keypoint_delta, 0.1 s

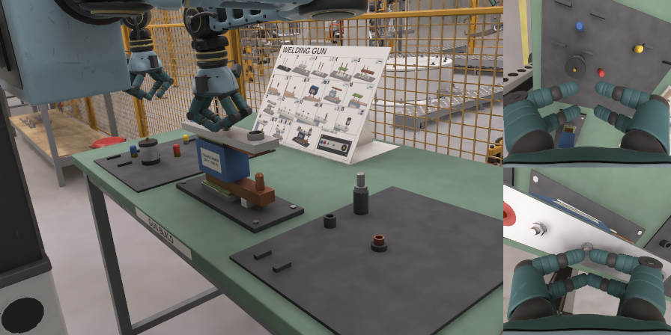R -82 233 882, 0 100 0, 87 0 -50, 3, tips 19 -10 109, 19 10 109, -19 5 107, -19 -5 107. L -291 217 1211, 0 100 0, 64 0 77, 18, tips 19 17 109, 19 -17 109, -19 -16 109, -19 17 109. Base. Camera 381, -3 33 94, 100 9 0

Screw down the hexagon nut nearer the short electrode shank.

R500500500504500498496500502t500513489i500481483m500485485r500514486 L500500500497500496503500503t500500500i500500500m500501499r500499500 B500500500
